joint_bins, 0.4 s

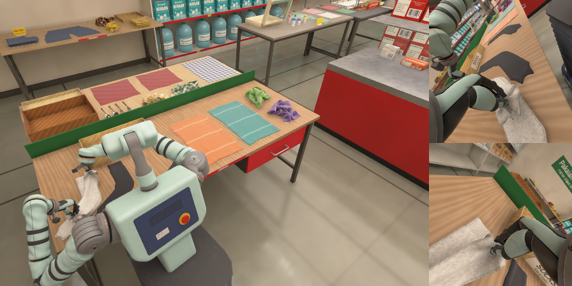R joints 113 15 -85 65 -144 87 -124, 633 116 820, -1 0 -100, 100 0 -1, 0, tips 13 30 105, 18 41 105, 4 39 105. L joints 26 42 21 134 129 -133 30, 410 267 822, 0 -1 -100, -48 88 -1, 0, tips 14 -40 104, 19 -52 104, 4 -46 105. Torso joints 112. Base. Camera -524 226 1814, 59 -50 -64, -65 -76 0

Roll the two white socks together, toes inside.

124 103 120 93 135 111 130 0 128 128 128 128 128 128 128 128 128 114 113 138 115 120 121 99 0 128 128 128 128 128 128 128 128 128 128 128 128 128
